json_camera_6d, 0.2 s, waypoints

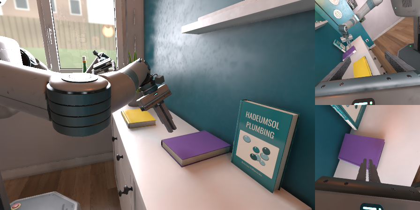R 56 92 651, 48 86 17, -76 51 -41, 8. L -336 -187 1034, 28 63 -72, -91 41 0, 128. Camera 361, 2 -96 -27
{"right": {"position": [0.056, 0.092, 0.651], "rotation": [0.438, -0.071, -0.896, -0.758, 0.507, -0.411], "gripper": 0.008}, "left": {"position": [-0.336, -0.187, 1.034], "rotation": [-0.298, -0.655, -0.694, -0.912, 0.411, 0.004], "gripper": 0.128}}

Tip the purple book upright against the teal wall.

{"right": {"position": [0.022, 0.118, 0.624], "rotation": [0.398, 0.080, -0.914, -0.755, 0.595, -0.277], "gripper": 0.000}, "left": {"position": [-0.336, -0.186, 1.034], "rotation": [-0.299, -0.654, -0.695, -0.911, 0.412, 0.004], "gripper": 0.128}}
